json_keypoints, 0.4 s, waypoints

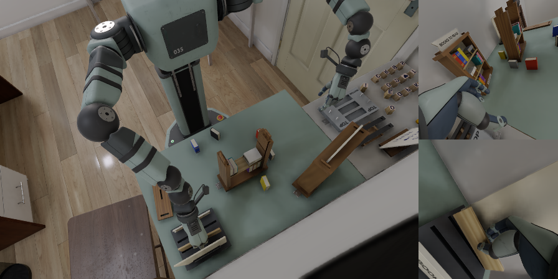R 644 -251 62, 13 -20 -97, 99 3 13, 1, tips 13 31 104, 20 45 105, 5 44 106, -9 34 51. L 442 366 143, -18 -25 -95, -81 58 0, 38, tips 13 -5 104, 13 -73 105, 5 -36 62, -8 -34 56. Base. Camera 747 -186 891, -44 14 -89, 46 88 -9
{"right": {"points": [627.8, -227.4, 178.1, 633.3, -251.4, 60.1, 654.2, -250.7, 62.9], "thumb": [13.0, 30.8, 104.5], "index": [19.5, 45.0, 105.3], "middle": [5.4, 44.0, 105.8], "ring": [-8.5, 33.7, 50.6]}, "left": {"points": [463.5, 395.7, 257.2, 418.6, 382.9, 143.0, 465.4, 349.3, 142.9], "thumb": [12.8, -4.7, 104.2], "index": [12.5, -73.4, 105.3], "middle": [5.1, -36.4, 62.5], "ring": [-8.2, -34.0, 55.6]}, "base": [0.0, 0.0, 0.000]}

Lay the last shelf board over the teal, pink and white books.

{"right": {"points": [596.9, -269.9, 235.1, 604.0, -254.2, 115.9, 623.7, -256.5, 118.4], "thumb": [14.5, 44.7, 99.4], "index": [18.2, 39.7, 103.4], "middle": [4.6, 36.1, 101.9], "ring": [-8.5, 34.2, 48.3]}, "left": {"points": [463.2, 395.6, 257.5, 418.3, 382.7, 143.2, 465.2, 349.2, 143.1], "thumb": [12.7, -4.1, 104.2], "index": [12.6, -73.6, 105.3], "middle": [5.1, -36.9, 61.8], "ring": [-8.2, -34.0, 55.7]}, "base": [0.0, 0.2, 0.000]}
